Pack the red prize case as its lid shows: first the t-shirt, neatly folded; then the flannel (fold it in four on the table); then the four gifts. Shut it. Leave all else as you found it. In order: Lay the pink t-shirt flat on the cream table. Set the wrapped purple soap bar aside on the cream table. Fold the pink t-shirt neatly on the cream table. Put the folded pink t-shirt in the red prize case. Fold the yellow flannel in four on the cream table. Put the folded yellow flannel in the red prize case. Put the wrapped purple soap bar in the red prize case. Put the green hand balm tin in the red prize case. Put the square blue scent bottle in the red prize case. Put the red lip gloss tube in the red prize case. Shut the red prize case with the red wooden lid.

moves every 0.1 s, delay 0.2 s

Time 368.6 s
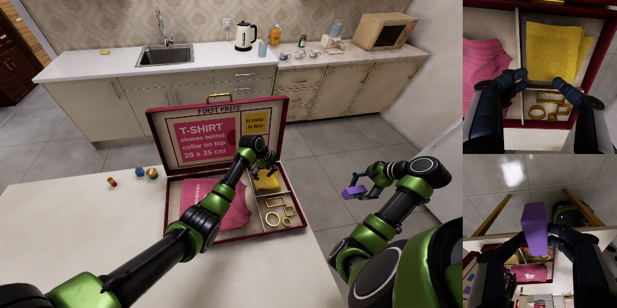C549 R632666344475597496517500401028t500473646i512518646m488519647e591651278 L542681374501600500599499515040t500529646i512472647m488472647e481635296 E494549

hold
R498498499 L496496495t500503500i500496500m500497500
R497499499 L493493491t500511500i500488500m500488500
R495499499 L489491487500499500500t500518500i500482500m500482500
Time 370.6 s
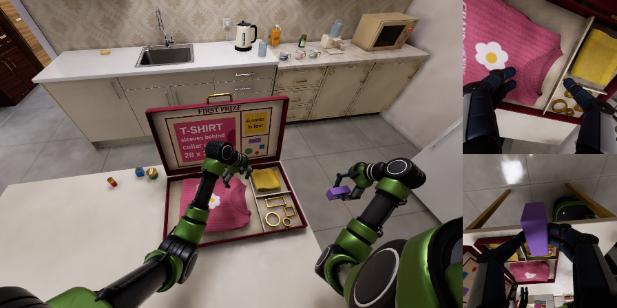C549 R616669345475597496517500401028t500473646i512518646m488519647e582656274 L510673361500600500592499539076t500547646i512454647m488454647e465650280 E494549

R458507502 L432496490500489500500
R456508502 L429497490500489500500
R455509502 L427497491500489500500
R455509502 L427497491499489500500
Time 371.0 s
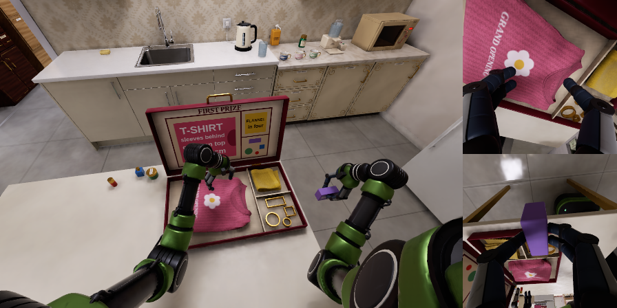C549 R605671346475597495517500401028t500473646i512518646m488519647e576658271 L491672359500600501587499549076t500547646i512454647m488454647e458654275 E494549

R456509503 L428498491499489500500
R458508502 L430498492500488501500
R460508502 L434498493500488501500
R464507501 L439499494500488501500
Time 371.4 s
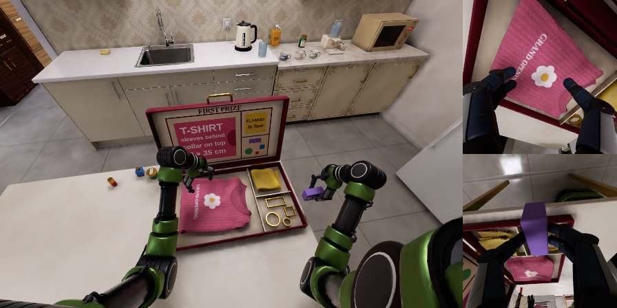C549 R592674347475597495517500401028t500473646i512518646m488519647e570660267 L469671357501600500581499559076t500547646i512454647m488454647e451656271 E494549

R467507501 L443499495500489501500
R471506501 L446500498500489500500
R472506501 L448500501500489500500
R473506501 L449501504500489500500
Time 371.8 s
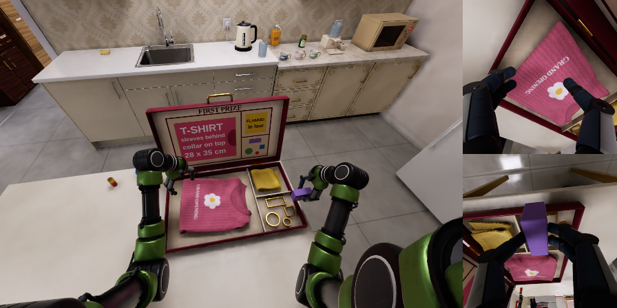C549 R580677348475597495517500401028t500473646i512518646m488519647e565661262 L449671355500600500572499570076t500547646i512454647m488454647e445657268 E494549

R474506501 L449501507500489501500
R475506501t500509497i500494498m500496499 L450501509500489501500
R476506501 L451501512500489501500
R477505501 L453502514500489500500
